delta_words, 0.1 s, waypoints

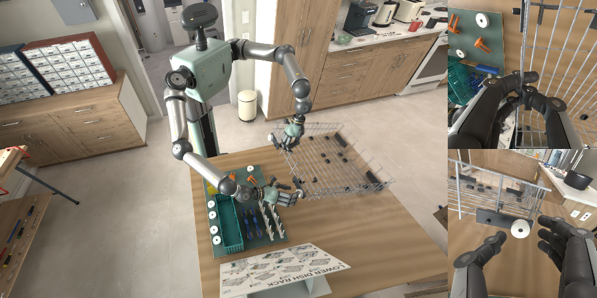R 230 845 454, 95 29 14, 24 -34 -91, 48, tips 0 -34 145, 23 32 146, 0 32 147, -23 32 147. L 261 805 688, -19 95 -25, 95 24 19, 0, tips 0 -4 140, 23 13 136, 0 -12 148, -23 3 144. Base. Camera 1014, -7 75 66, 100 10 0

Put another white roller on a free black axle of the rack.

R right 1 tipaway 0 close 1t500500500i500500500m500500500r500500500 L up 3 away 1 tipaway 0 open 1t500476480i500505497m500528486r500507497 B500500500
